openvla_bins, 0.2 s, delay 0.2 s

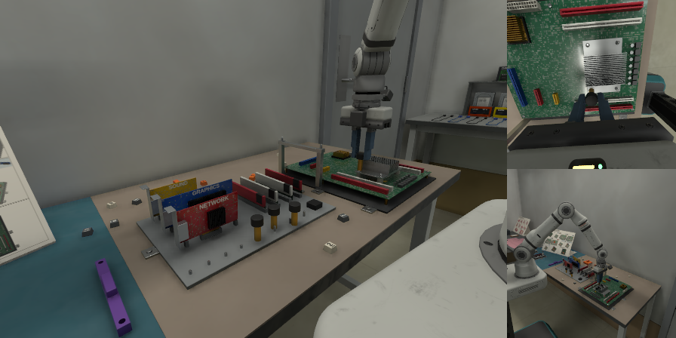R 282 -39 674, 3 95 31, 64 22 -73, 22. Base. Camera 268, -3 -95 -32

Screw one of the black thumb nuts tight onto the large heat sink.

128 128 128 131 215 157 40 128 128 128
